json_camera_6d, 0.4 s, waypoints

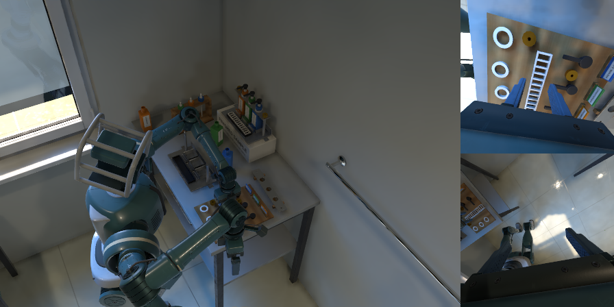R 5 305 1328, -1 69 72, 16 71 -68, 110. L -13 234 1964, -1 70 72, 87 -35 34, 46. Base. Camera 1640, 1 -69 -72
{"right": {"position": [0.005, 0.305, 1.328], "rotation": [0.987, -0.111, 0.120, 0.163, 0.712, -0.683], "gripper": 0.110}, "left": {"position": [-0.013, 0.234, 1.964], "rotation": [-0.489, -0.628, 0.606, 0.872, -0.348, 0.344], "gripper": 0.046}, "base": [0.000, 0.000, 0.000]}

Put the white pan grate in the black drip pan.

{"right": {"position": [0.005, 0.305, 1.328], "rotation": [0.987, -0.111, 0.120, 0.163, 0.712, -0.683], "gripper": 0.110}, "left": {"position": [-0.003, 0.243, 1.953], "rotation": [-0.489, -0.631, 0.602, 0.872, -0.343, 0.349], "gripper": 0.046}, "base": [0.000, 0.000, 0.000]}
